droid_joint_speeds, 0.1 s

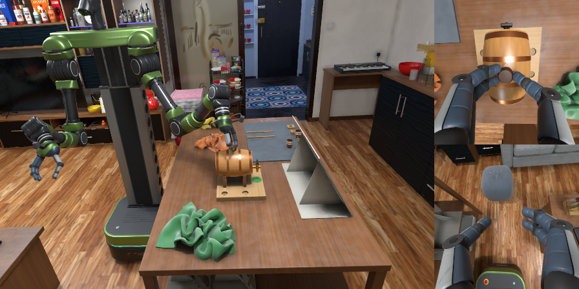R joints -3 8 122 42 -88 88, 606 -118 961, 68 6 -73, 7 -100 -2, 52, tips 0 -35 146, 12 34 147, -12 34 147. L joints 49 35 99 23 -101 130, 482 663 1002, -3 25 -97, 99 -11 -6, 19, tips 0 18 144, 12 -18 146, -12 -18 146. Torso joints 558. Base. Camera 1567 661 1552, -89 -5 -44, -3 100 -6

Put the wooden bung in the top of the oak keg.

[0.00, 0.00, 0.00, 0.00, 0.00, 0.00, 0.59, 0.000, 0.000, 0.000, 0.000, 0.000, 0.000, 0.000, 0.000, 0.000, 0.00, -0.02, -0.01, 0.00, 0.04, -0.01, 0.97, 0.000, 0.000, 0.000, 0.000, 0.000, 0.000, 0.000, 0.000, 0.000, 0.000, 0.000, 0.000, 0.00]
